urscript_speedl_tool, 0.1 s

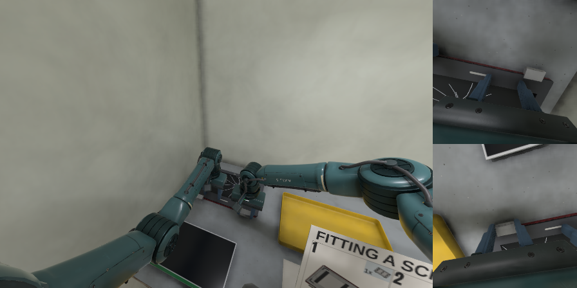R 113 563 370, 0 100 0, -92 -1 39, 39. L -17 566 464, 0 100 0, -92 0 39, 56. Base. Camera 590, 0 55 84, 100 0 0

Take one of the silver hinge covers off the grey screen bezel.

speedl(in_tool([0.080, -0.004, -0.048, 0.00, 0.00, 0.00]), a=5) # right
rq_move(186) # right
speedl(in_tool([0.006, 0.003, -0.060, 0.00, 0.00, 0.00]), a=5) # left
rq_move(124) # left
set_base([0.000, 0.000, 0.00])
